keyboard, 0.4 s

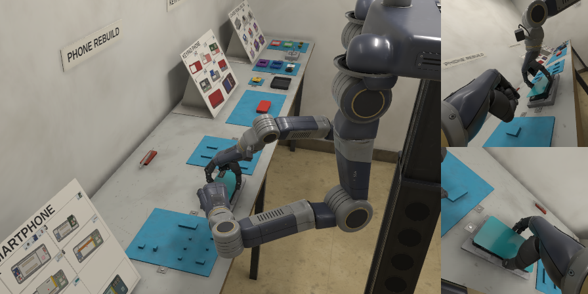R 30 805 1184, -1 100 1, -96 -2 28, 72, tips 15 2 124, 24 90 125, 7 90 125, -10 43 56, -22 41 51. L 3 756 1027, -15 68 72, 14 73 -67, 0, tips 21 -44 80, 18 -48 124, 6 -43 74, -10 -40 66, -22 -39 60. Base. Camera 849, 1 49 87, 100 -2 0

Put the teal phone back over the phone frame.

R> f8 i1 x15
